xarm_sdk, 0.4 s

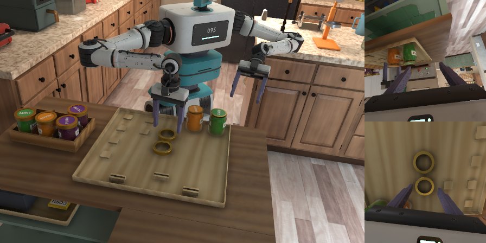R 352 -350 955, -1 0 -100, -82 -57 1, 85. L 438 -36 1047, 48 -74 -47, 84 55 0, 95. Base. Camera 1176 -938 1636, -66 52 -54, 58 81 8
right.set_servo_cartesian([352.4, -350.2, 954.9, 179.4, 0.2, -55.6])
right.set_gripper_position(563)
left.set_servo_cartesian([438.0, -35.7, 1046.7, -179.6, 62.1, 123.6])
left.set_gripper_position(631)
base.move(0.0, 0.0, 0.0)

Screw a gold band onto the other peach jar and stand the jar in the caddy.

right.set_servo_cartesian([354.4, -348.1, 954.5, 180.2, 0.2, -54.6])
left.set_servo_cartesian([437.6, -35.7, 1046.8, -179.6, 62.1, 123.6])
